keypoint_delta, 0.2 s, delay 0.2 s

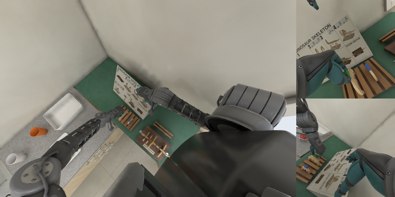R -23 640 206, 0 100 0, -77 0 64, 96, tips 15 -12 123, 21 106 124, 4 106 125, -13 107 122. L -211 842 145, 0 100 0, -64 0 -77, 9, tips 15 -29 125, 16 -62 126, 7 -44 66, -10 -41 59. Base. Camera 977, 0 95 31, 100 0 0

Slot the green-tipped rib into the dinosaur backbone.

R500500500 L512417463507500507496500494t501491498i501507498m500499499r500499499 B500500500
